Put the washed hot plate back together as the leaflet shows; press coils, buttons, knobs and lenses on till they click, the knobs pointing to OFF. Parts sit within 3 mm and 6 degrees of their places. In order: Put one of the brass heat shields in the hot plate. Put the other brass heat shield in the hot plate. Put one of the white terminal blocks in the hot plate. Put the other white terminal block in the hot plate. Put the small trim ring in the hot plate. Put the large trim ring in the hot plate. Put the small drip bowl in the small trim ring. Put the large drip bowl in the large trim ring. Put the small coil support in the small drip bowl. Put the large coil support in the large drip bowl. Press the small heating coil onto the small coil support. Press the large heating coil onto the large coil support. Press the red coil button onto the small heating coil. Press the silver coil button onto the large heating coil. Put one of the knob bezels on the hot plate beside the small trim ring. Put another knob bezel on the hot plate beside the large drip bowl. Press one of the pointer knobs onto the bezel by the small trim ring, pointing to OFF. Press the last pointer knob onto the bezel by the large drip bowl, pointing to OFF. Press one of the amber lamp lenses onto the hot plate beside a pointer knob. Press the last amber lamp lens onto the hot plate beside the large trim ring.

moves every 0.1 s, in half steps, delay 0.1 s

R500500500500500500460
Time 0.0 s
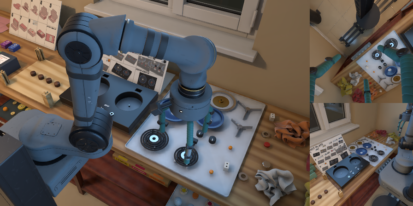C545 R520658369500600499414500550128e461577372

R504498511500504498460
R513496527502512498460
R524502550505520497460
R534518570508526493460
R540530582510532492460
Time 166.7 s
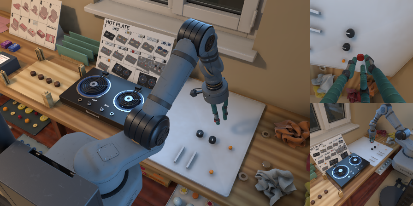C545 R565721451527596500452513587029e525603422

R396488538
R399488536
R397490536
R399492536
R396492538
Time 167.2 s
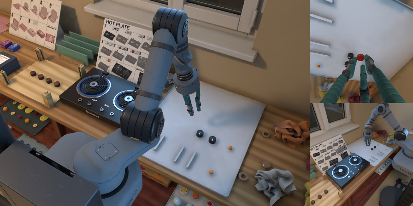C545 R537718462527596500452513587029e506598430

R397492536
R397492536
R396494538
R398496538
R396498538
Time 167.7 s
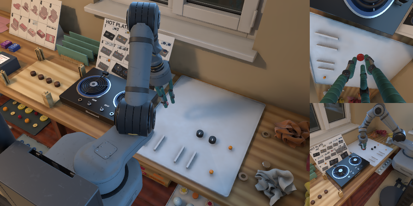C545 R509716472526596500452513587029e487598437

R397498536
R397500536
R398502538
R402506537
R420508530502498500500
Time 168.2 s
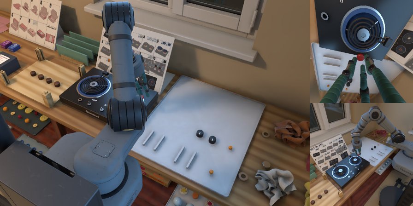C545 R481716482527596499452514587029e468601443

R441510520
R463512513
R478512508
R489510506
R495506503
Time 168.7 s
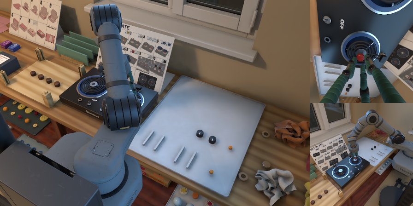C545 R471719486527596500452513587029e461605446

R500504500
hold
R500500500
hold
hold
hold
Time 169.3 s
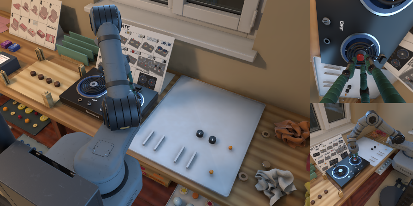C545 R471720486526596501452513587029e460605446

hold
R502502500500500502500
R502502502499500504500
R504502503501500506500
R502502502500502508500
R502504500
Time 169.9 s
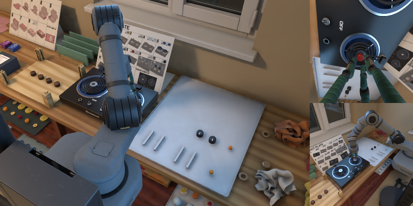C545 R472720486523597500451511587029e462605446

R500508500
R500510502
R500510500
R500510500
R500510500
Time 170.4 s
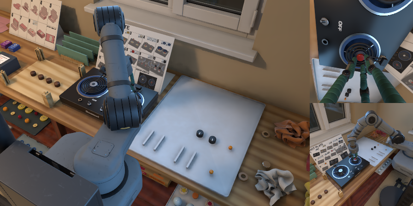C545 R472723486522598500452511587029e463606447

R500510500
hold
R500500502500500500490
hold
hold
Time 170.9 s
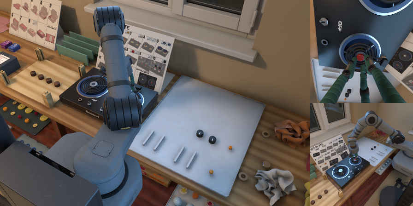C545 R472723486522598500452511587029e463607448

hold
hold
hold
R500500502500498502515
R500500502500498502508
hold
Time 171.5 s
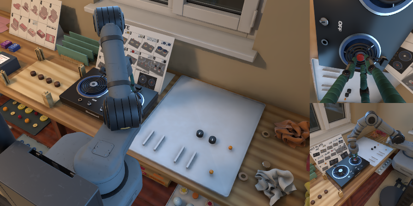C545 R472723486521598500451511586033e463607448

hold
R498502498500500500505
hold
R500500500
hold
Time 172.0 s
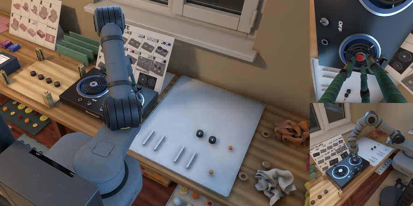C545 R472723486521598500451510586041e463606447

hold
hold
R502482498500502500500
R509464494502504500500
R537462477502510502500
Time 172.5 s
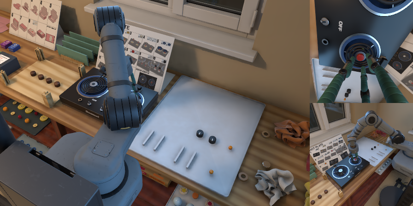C545 R472720486521598500452510587042e464604445

R568470459502516502500
R588480451504518503500
R590490449503518505500
R591496447503518505500
R591498447502518502500
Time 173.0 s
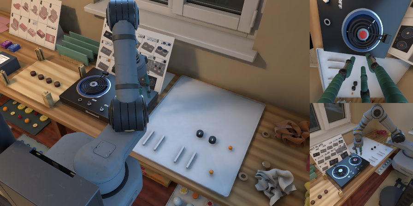C545 R492714475518598501464506593042e481595435

R593502448502520502500
R593504448501520504500
R590506449503518505500
R591506447504518503500
R591506447502518502500
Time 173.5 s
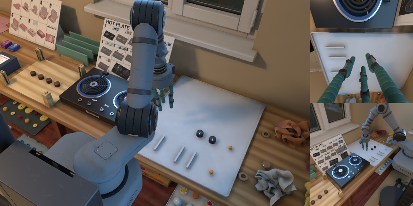C545 R514715462515599501480502598042e496593428

R590508449501518504500
R590510449501520504500
R591510447502520502500
R590510449502518502500
R591510447502518502500
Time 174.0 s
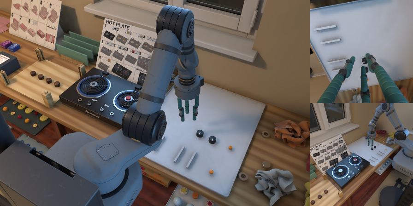C545 R541717446511599500499500600042e518595417

R591512447502518502500
R593512448504518503500
R590514449503518505500
R590514449501520504500
R590514449502520502500
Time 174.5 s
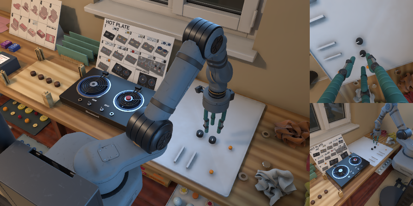C545 R565721431507600500516499599042e536600407

R590516449502518502500
R590516449502518502500
R588516449502518502500
R590518449500520502500
R588520451500518502500
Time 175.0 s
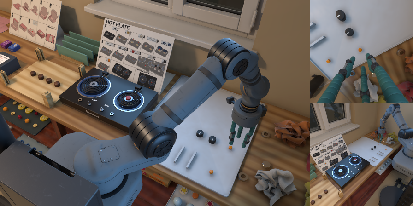C545 R590725417503600500534499594042e552611396

R588522451502518502500
R584522452502518500500
R567520461500514500500
R548516473500510500500
R531512486500506498500
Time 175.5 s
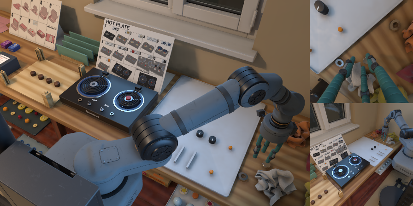C545 R610731405499600500548500588042e563628388

R520510492500504498500
R511508496
R507506497
R502504500
hold
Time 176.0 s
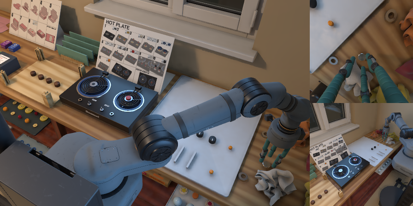C545 R614734403500600500550500587042e565631387

R500500502500502500500
hold
R500500500500500500500
hold
hold
R502510502
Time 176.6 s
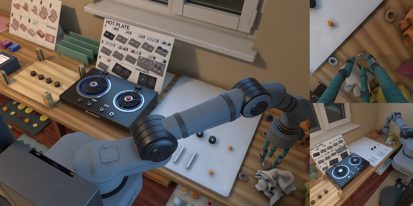C545 R614734403500600500551500586042e565631387

R504520503
R502524502
R502522502
R502520502500498498500
R500516500500498498479
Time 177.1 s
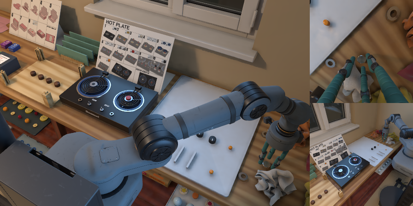C545 R615738404500600500551500586042e566636388

R500510500
R500506498
hold
hold
hold
